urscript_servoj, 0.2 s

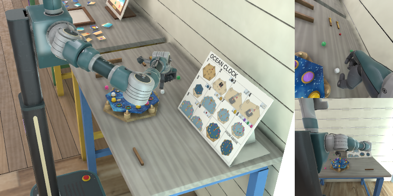R joints 65 53 -82 109 67 -47 6, 512 -89 42, 1 -1 -100, 62 78 0, 21, tips 17 21 106, 17 72 108, 6 43 74, -10 40 66, -22 39 59. Torso joints 733. Base. Camera -152 -1587 1049, 30 78 -55, 93 -36 0
servoj([1.1286, 0.9313, -1.4271, 1.9031, 1.1699, -0.8131, 0.1027])
rq_move(198)
set_thumb([0.017, 0.021, 0.106])
set_index([0.017, 0.072, 0.108])
set_middle([0.006, 0.043, 0.074])
set_ring([-0.010, 0.040, 0.066])
set_little([-0.022, 0.039, 0.059])
set_torso([0.733])
set_base([0.000, 0.000, 0.0000])

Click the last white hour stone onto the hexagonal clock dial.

servoj([1.1017, 0.9225, -1.4351, 1.8886, 1.1425, -0.7898, 0.1052])
rq_move(218)
set_thumb([0.018, 0.026, 0.106])
set_index([0.018, 0.067, 0.108])
set_middle([0.006, 0.044, 0.074])
set_ring([-0.010, 0.040, 0.065])
set_little([-0.021, 0.039, 0.059])
set_base([0.000, 0.000, 0.0001])
